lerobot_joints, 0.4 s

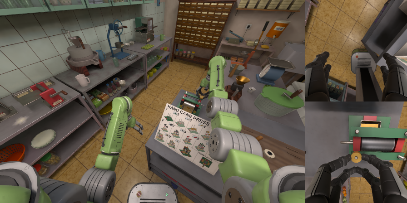R joints 16 68 5 35 53 -139 -24, 687 -371 172, 0 0 -100, 48 88 0, 18, tips 18 -16 145, 18 18 146, -18 4 145, -18 -5 145. L joints -8 -37 97 54 118 150 -144, 434 148 88, 0 0 -100, 0 -100 0, 126, tips 18 74 147, 18 -74 147, -18 -74 147, -18 74 147. Torso joints 673. Base. Camera 114 0 701, 69 1 -72, 1 -100 0
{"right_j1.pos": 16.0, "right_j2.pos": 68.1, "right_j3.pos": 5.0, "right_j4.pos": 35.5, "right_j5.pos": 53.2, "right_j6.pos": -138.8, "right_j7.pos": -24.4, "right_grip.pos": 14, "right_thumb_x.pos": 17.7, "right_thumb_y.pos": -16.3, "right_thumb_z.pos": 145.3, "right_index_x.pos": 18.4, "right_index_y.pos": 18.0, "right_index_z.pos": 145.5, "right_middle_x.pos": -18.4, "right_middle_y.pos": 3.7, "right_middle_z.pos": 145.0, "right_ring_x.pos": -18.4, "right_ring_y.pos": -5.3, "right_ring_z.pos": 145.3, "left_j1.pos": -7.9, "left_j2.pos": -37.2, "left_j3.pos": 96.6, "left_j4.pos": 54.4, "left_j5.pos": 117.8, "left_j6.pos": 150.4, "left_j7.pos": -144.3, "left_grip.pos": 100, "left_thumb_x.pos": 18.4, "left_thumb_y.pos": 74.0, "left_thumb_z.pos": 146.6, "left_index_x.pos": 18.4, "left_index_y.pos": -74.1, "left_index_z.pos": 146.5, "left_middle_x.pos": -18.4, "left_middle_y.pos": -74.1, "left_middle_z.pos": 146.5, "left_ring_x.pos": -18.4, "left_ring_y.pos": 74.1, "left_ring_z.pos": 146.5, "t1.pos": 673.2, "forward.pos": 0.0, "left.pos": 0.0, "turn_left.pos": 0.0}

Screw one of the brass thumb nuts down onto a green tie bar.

{"right_j1.pos": 16.2, "right_j2.pos": 67.5, "right_j3.pos": 6.8, "right_j4.pos": 34.0, "right_j5.pos": 52.8, "right_j6.pos": -138.3, "right_j7.pos": -14.8, "right_grip.pos": 3, "right_thumb_x.pos": 18.1, "right_thumb_y.pos": 13.7, "right_thumb_z.pos": 128.0, "right_index_x.pos": 18.4, "right_index_y.pos": -25.5, "right_index_z.pos": 117.1, "right_middle_x.pos": -18.4, "right_middle_y.pos": -36.8, "right_middle_z.pos": 112.1, "right_ring_x.pos": -18.4, "right_ring_y.pos": 35.5, "right_ring_z.pos": 112.4, "left_j1.pos": -7.9, "left_j2.pos": -37.0, "left_j3.pos": 96.4, "left_j4.pos": 54.3, "left_j5.pos": 117.9, "left_j6.pos": 150.4, "left_j7.pos": -144.3, "left_grip.pos": 100, "left_thumb_x.pos": 18.4, "left_thumb_y.pos": 74.0, "left_thumb_z.pos": 146.6, "left_index_x.pos": 18.4, "left_index_y.pos": -74.1, "left_index_z.pos": 146.5, "left_middle_x.pos": -18.4, "left_middle_y.pos": -74.1, "left_middle_z.pos": 146.5, "left_ring_x.pos": -18.4, "left_ring_y.pos": 74.1, "left_ring_z.pos": 146.5, "t1.pos": 673.3, "forward.pos": 0.0, "left.pos": -0.1, "turn_left.pos": 0.0}
